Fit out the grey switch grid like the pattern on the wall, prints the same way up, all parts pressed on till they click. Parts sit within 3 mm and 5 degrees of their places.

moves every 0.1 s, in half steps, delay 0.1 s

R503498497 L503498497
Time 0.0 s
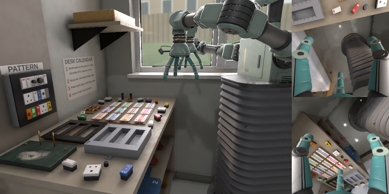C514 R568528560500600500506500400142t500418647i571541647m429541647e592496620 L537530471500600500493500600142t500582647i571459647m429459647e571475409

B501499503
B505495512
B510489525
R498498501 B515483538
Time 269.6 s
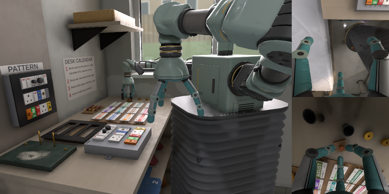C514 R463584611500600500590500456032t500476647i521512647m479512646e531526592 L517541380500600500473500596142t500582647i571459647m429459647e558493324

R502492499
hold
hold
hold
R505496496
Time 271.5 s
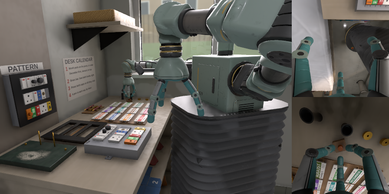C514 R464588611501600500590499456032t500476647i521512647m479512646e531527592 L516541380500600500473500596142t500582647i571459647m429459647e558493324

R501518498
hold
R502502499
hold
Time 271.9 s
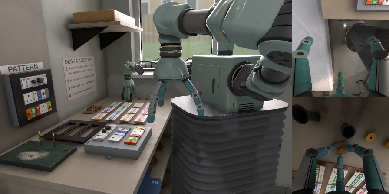C514 R464590611501600500590499456032t500476647i521512647m479512646e531527591 L517541380500600500473500596142t500582647i571459647m429459647e558493324

Rt500505500i496498500m503498500
Ri495497500m504498500
Rt500505500i495497500m504498500
Rt500505500i495497500m504498500
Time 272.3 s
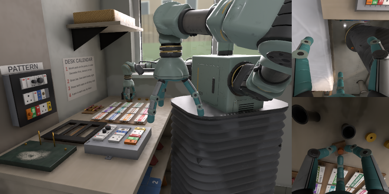C514 R463590611501600500590499456023t500481647i517510647m483510646e531527591 L516541380500600500473500596142t500582647i571459647m429459647e558493324

Rt500505500i495497500m504498500
Rt500505500i495497500m504498500
Rt500505500i495497500m504497500
Rt500500499i499500499m504497500
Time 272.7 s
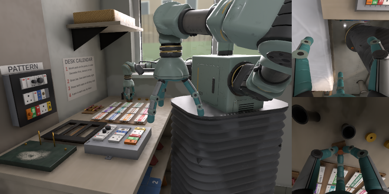C514 R463590611501600500590499456014t500486647i513507648m486508647e531527591 L517541380500600500473500596142t500582647i571459647m429459647e558493324

Rt500503499i496498498m502499499
Rt500506497i492495495m506497496
Rt500508497i490494495m507496496
Rm507496496
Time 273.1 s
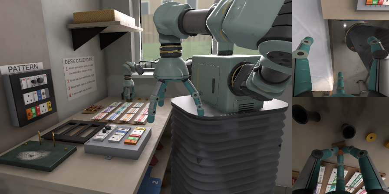C514 R463590611501600500590499456012t500486647i512507647m487508646e531527591 L516541380500600500473500596142t500582647i571459647m429459647e558493324

hold
hold
R503484497
R503466497
R504430486
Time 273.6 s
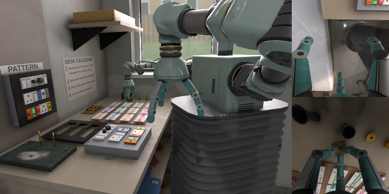C514 R464590611501600500590499456012t500486647i512507647m487507646e531527592 L516541380500600500473500596142t500582647i571459647m429459647e558493324

R506404471
R509402437500502500500
R513422400500504500500
R516452362t500508496i491493495m508495496
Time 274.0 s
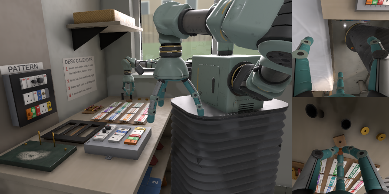C514 R464577606500600500589500455012t500486647i512507647m487508646e533526592 L517541380500600500473500596142t500582647i571459647m429459647e558493324

R519474338500504500500t500509496i490492494m509495495
R521488323500504500500t500510495i489492493m510494494
R523494316498504501500
R522496312498504501500
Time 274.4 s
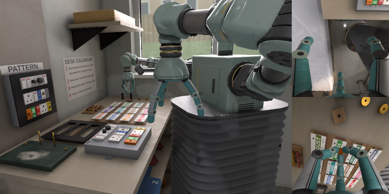C514 R466573582500600501588500453012t500487647i512507647m488507646e535525593 L517541380500600500473500596142t500582647i571459647m429459647e558493324

R522498310498504501500i489492494
R522498310498504499500e433494472 Le498500501
R522498310498504499500e418490463
R522496312499504498500
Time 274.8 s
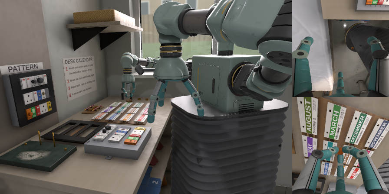C514 R469573549500600500587500451012t500487647i512507647m488507646e526525589 L516541380500600500473500596142t500582647i571459647m429459647e558493324

R522496312500506500500
R524498312
R522498312498506501500
R523498314t500507497i492494496m506496497
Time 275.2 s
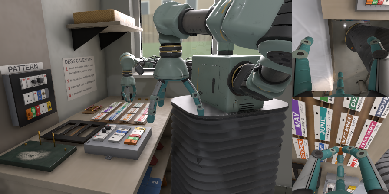C514 R472573524500600501586501449012t500487647i512507647m488507646e509524579 L516541380500600500473500596142t500582647i571459647m429459647e558493324

R523496314498504499500e375498378
R525496314498504499500e376500361
R522496312500504500500
R522496312498506501500
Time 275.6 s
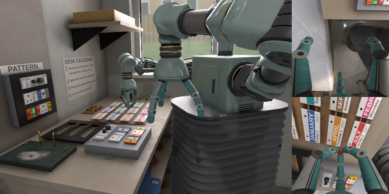C514 R475573496500600500585500448012t500486647i512507647m488507646e490524560 L517541380500600500473500596142t500582647i571459647m429459647e558493324

R522500312
R523498314498506501500
R523498314
R523496314500504500500
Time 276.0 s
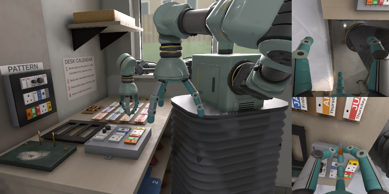C514 R478573467500600500584500445012t500486647i512507647m488507646e477525532 L516541379500600500473500596142t500582647i571459647m429459647e558493324

R523498314500504500500
R522496319498504501500
R521498329498504501500
R519506357t500508496i490493494m508495496
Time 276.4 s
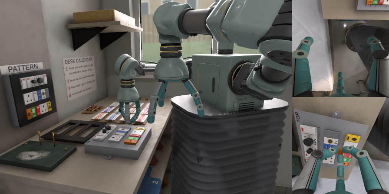C514 R481573438500600501583500443012t500486647i512507647m488507646e473524503 L517541379500600500473500596142t500582647i571459647m429459647e558493324

R514514392t500509495i489492493m510495495
R509524433499502502500i488492493
R504526465t500507497i492494496m507496497
R502520487
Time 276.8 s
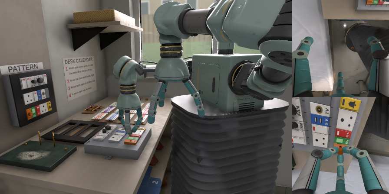C514 R483575421500600501582500443012t500487646i512507647m488508646e474526489 L517541379500600500473500596142t500582647i571459647m429459647e558493324

R501510498498500501500
hold
hold
hold
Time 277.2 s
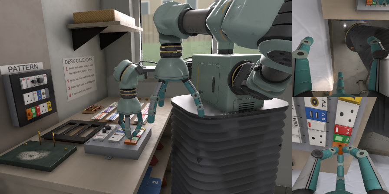C514 R483578420500600500582500442012t500486647i512507647m488508646e474527489 L517541379500600500473500596142t500582647i571459647m429459647e558493324

hold
hold
R501498504
R500498506
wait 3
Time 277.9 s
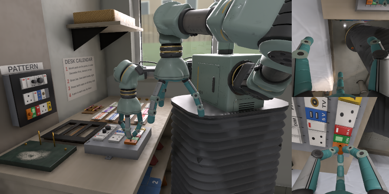C514 R483578420500600500582500442012t500486647i512507647m488508646e474527489 L517541379500600500473500596142t500582647i571459647m429459647e558493324

hold
R502498506
R503498510
hold
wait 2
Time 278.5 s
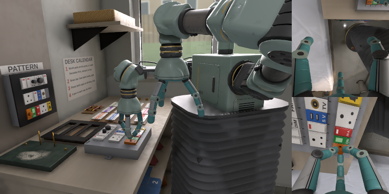C514 R483578421500600500582500442012t500486647i512507647m488508646e474527490 L517541379500600500473500596142t500582647i571459647m429459647e558493324

hold
R501500502
R501502502
R501506502
R501508502
R501508502
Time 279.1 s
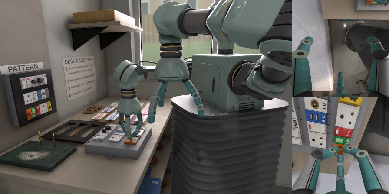C514 R483579421500600500582500442012t500486647i512507647m488508646e474528490 L517541379500600500473500596142t500582647i571459647m429459647e558493324

R501508504
hold
hold
hold
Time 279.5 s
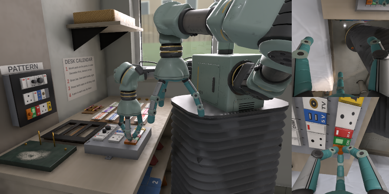C514 R482580421500600500582500442012t500486647i512507647m488508646e474529490 L517541379500600500473500596142t500582647i571459647m429459647e558493324

Rt500506497i493495496m506496497
Rt500502499i497498499m502499499
Rt500499500i501500500m499500500
Rt500498500i502501500m498501500
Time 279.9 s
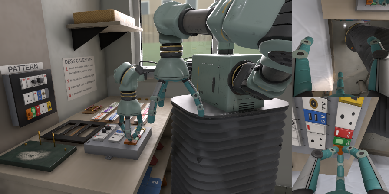C514 R482580421500600500582500442013t500486647i512507647m487508646e474529491 L517541379500600500473500596142t500582647i571459647m429459647e558493324

Rt500497500i503502500m497502500
Rt500496500i504502500m496502500
R502498501t500494500i506503500m495503500
Ri504502499m497502500
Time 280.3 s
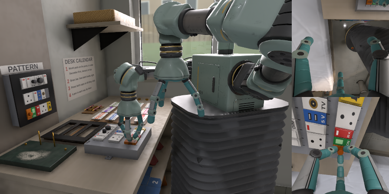C514 R482580421500600500582500442021t500482647i516509647m484510646e474529491 L517541379500600500473500596142t500582647i571459647m429459647e558493324

Rm498501500
hold
R501496502
R501486502
R501476502t500505500i497499500m503498500
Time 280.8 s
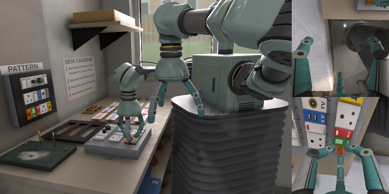C514 R483580421500600500582500442028t500478647i519511646m481511646e474529490 L517541379500600500473500596142t500582647i571459647m429459647e558493324

R502470501t500506500i496498500m504497500
R502472501t500506500
R501480502t500506500i496498500m504498500
Rt500506500i496498500m504498500
